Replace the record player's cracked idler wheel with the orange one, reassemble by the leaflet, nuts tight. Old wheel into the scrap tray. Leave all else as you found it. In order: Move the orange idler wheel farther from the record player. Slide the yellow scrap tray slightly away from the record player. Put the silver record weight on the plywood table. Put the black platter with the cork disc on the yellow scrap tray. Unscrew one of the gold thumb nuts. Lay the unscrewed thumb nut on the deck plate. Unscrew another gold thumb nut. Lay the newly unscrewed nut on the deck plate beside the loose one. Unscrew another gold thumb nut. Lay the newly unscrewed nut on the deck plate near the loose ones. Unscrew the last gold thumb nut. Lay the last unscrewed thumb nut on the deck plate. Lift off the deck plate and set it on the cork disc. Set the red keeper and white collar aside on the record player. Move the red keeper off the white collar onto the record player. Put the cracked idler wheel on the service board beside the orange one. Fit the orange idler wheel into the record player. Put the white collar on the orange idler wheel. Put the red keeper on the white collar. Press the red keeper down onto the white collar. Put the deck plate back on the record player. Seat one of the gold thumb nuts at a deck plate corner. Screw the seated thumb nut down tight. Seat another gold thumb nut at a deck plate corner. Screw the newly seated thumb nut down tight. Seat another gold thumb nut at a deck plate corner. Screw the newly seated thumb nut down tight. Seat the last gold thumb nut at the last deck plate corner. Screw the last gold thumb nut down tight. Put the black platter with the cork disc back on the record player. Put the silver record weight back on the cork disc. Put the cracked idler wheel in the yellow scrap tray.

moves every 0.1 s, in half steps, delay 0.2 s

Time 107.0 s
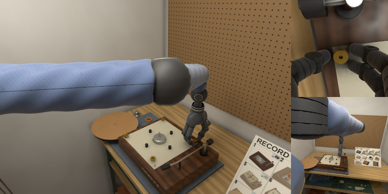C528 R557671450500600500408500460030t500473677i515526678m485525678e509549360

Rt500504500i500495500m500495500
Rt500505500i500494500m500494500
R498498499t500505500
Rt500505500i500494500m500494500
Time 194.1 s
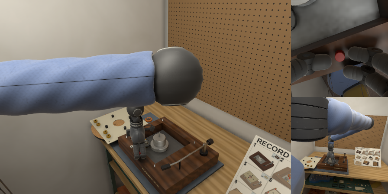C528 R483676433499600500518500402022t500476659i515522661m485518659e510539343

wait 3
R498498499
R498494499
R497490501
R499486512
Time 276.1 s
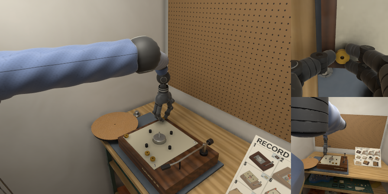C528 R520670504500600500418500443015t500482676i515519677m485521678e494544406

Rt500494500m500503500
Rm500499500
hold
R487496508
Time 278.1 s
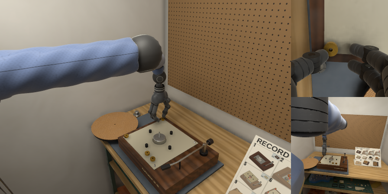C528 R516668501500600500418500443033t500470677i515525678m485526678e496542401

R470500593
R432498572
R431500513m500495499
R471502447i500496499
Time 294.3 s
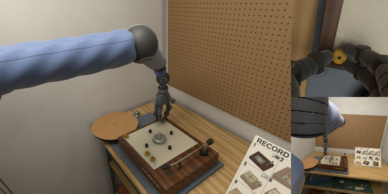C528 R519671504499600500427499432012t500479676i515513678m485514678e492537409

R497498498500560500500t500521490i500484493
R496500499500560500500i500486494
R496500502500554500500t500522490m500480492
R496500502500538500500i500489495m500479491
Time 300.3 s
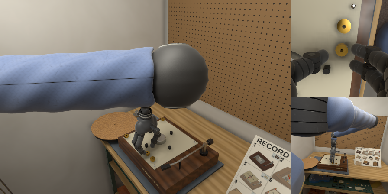C528 R495666432500600501417500444036t500470677i515529678m485529678e510535335

hold
hold
R496512499t500505500i500495500m500495500
R496522499
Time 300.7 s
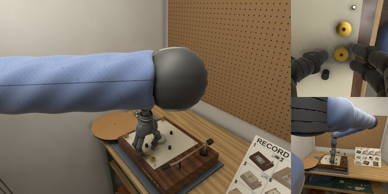C528 R495668432500600500417500444036t500470677i515529678m485529678e510537335

R496518499t500505500i500495500m500495500
Rt500505500i500495500m500495500
Rt500505500i500495500m500495500
Rt500505500i500495500m500495500
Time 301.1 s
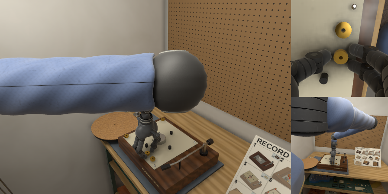C528 R495671432500600500417500444027t500475677i515524678m485525678e510538336

Rt500505500i500495500m500495500
Rt500505500i500495500m500495500
Rt500499500i500495500m500499500
Rt500501499i500499499m500498499
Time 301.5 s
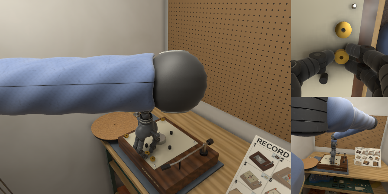C528 R495671432500600500417500444016t500480677i515519678m485519678e510538336

Rt500507497i500496498m500494498
Rt500513496i500494498m500491497
Rt500511496i500494498m500492497
R497498501
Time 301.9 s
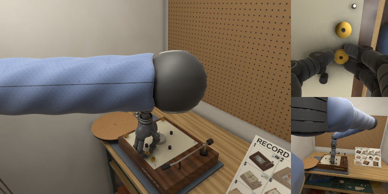C528 R495671432500600500417500444014t500481676i515516678m485518678e510538336

R497482501i500493497m500491497e499488497
R500468500e500478493
R514466505
R533476512t500510496
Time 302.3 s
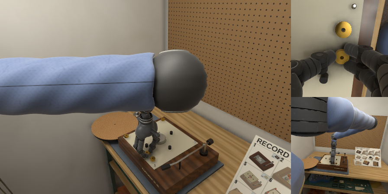C528 R495670432500600501417500444012t500483676i515516678m485518678e510537336

R557490522
R576498530i500493497m500490496
R587500532i500492497
R591498533t500511495e500494536
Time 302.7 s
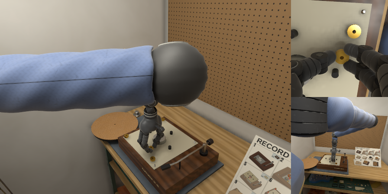C528 R502665434500600501417500444011t500483676i515516678m485518678e510535336

R591498533t500512495i500491497m500489496
R593498534
R591498533
R591498533
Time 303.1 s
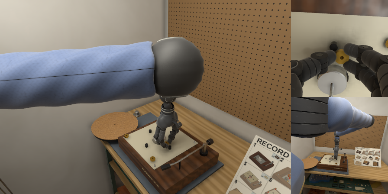C528 R522665441499600500417499444011t500483676i515516677m485518678e510534344

R588500533
R585500531e495504557
R570500526e494504552
R550502519e496506541
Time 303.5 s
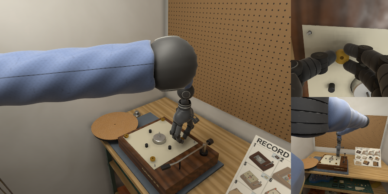C528 R542665449498600500417499444011t500483676i515516677m485518678e509536355

R526510508
R509516504
R498516499
hold
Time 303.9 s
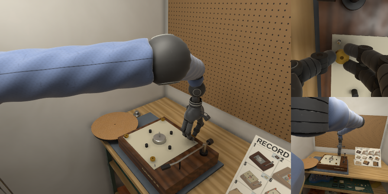C528 R554666453499600500417499444011t500483676i515516677m485518678e508536364

hold
hold
R498498499
R501498496
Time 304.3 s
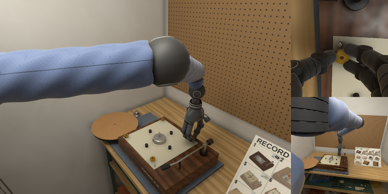C528 R554668453499600500417500444011t500483676i515516677m485518678e508538364

R504498493
R506498492
R506500492
R506500492
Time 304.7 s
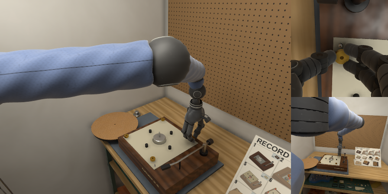C528 R555668452500600500417500444011t500483676i515516677m485518678e508538364

R506498492
R502500494
R499502497
R498506499
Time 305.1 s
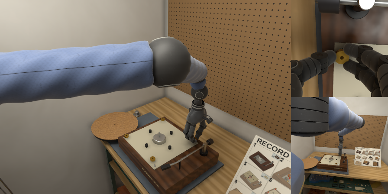C528 R557668451500600500417500444011t500483676i515516677m485518678e508538363

R497508501
R496510499
R496510499
hold
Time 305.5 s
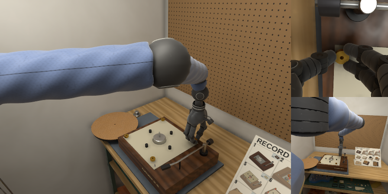C528 R557669450499600500417500444011t500483676i515516677m485518678e508539363

hold
R496500499
hold
Rt500509496i500493497m500492497
Rt500503499i500498499m500497499
Rt500499500i500501500m500501500
Rt500498500i500502500m500502500
Rt500497500i500504500m500504500
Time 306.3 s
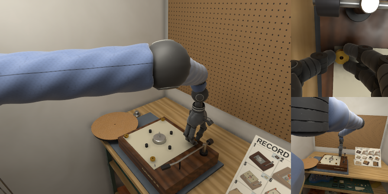C528 R557671450499600500417500444012t500482676i515516677m485517678e508539363

Rt500496500i500505500m500505500
Rt500493500i500508500m500507500
Rm500505500
hold
Ri500501501
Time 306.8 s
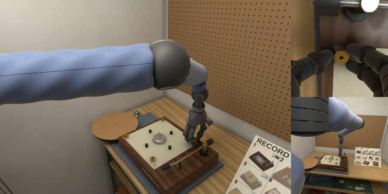C528 R557671450500600500417500444023t500477676i515522677m485523678e508539363

R494498501
R481496514
R465492522
R459492518
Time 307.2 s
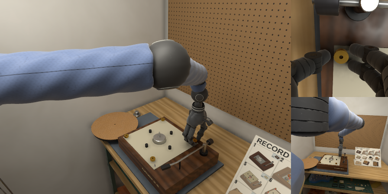C528 R556671450500600500417500444030t500473676i515525678m485526678e508539363

R466494496
R502498451
R542498420
R566502446e501498491
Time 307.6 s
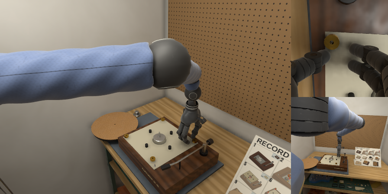C528 R550670452500600500417500444030t500473676i515525678m485526678e509539362

R560510507t500504500e495512554
R507500575e486512585
R451498593e485506575
R430494554m500492499e497496522
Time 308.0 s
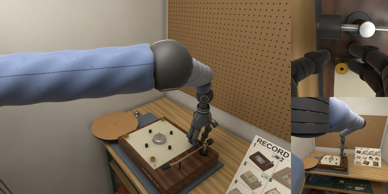C528 R561670447499600501417500444032t500473677i515525678m485530679e509539360

R440496488i500494498m500497500
R490498426501500498500m500499500
R537498409
R563504446t500502499
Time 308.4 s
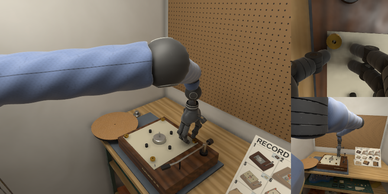C528 R550670452500600500417500444030t500473677i515526678m485525678e508538364

R560510507t500502500
R508502573
R450498592
R428496553m500492498
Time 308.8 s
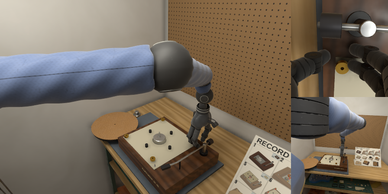C528 R561670447499600501417500444032t500473677i515525678m485530679e509539360

R442496490
R492500427m500499500
R536498408
R563502446t500503499e501494491
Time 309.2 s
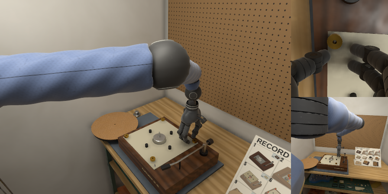C528 R550670452500600500417501444030t500473677i515526678m485525678e508539363

R558508508t500506498
R507498575t500502499
R451500590
R430496554m500492498
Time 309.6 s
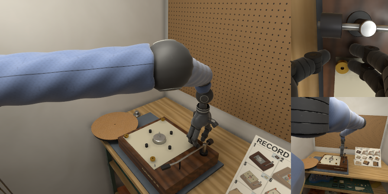C528 R561670447499600501417500444032t500473676i515526678m485530679e509539360

R441498491m500497499
R490500426
R537498406t500499500
R563502446t500503500e505500489
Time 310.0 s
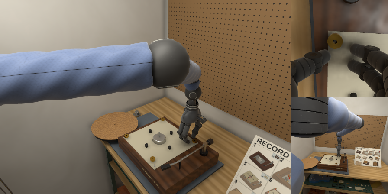C528 R550670452500600500417501444030t500473676i515526678m485525678e508539364

R556508509
R507500575
R452498591
R431496552
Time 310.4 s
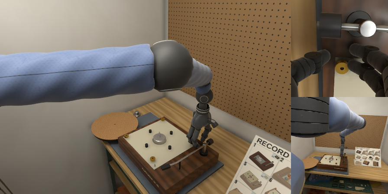C528 R561670447499600501417500444032t500473677i515526678m485530679e509539360

R440498488
R489500427
R536500408
R563502446t500503499e502498489
